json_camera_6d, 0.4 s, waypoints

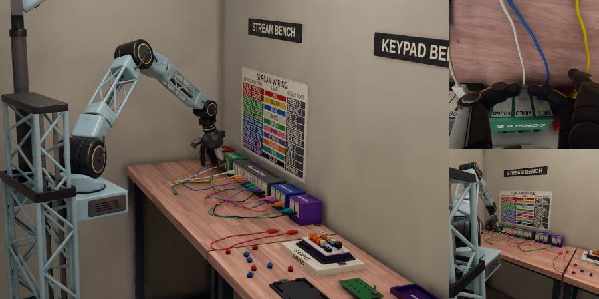R -32 73 3121, 19 90 40, -44 -29 85, 11, tips 0 -18 158, 30 94 176, 0 16 160, -30 95 176. Base. Camera 818, 1 -97 -23
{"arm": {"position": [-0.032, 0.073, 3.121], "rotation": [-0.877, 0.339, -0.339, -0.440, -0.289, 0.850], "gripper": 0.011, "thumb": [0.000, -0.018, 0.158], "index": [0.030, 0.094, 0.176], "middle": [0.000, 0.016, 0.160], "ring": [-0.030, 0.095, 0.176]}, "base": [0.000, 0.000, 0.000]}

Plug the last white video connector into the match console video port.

{"arm": {"position": [-0.029, 0.072, 3.122], "rotation": [-0.878, 0.341, -0.337, -0.439, -0.290, 0.851], "gripper": 0.000, "thumb": [0.000, -0.016, 0.156], "index": [0.030, 0.093, 0.177], "middle": [0.000, 0.011, 0.158], "ring": [-0.030, 0.093, 0.177]}, "base": [0.000, 0.000, -0.001]}
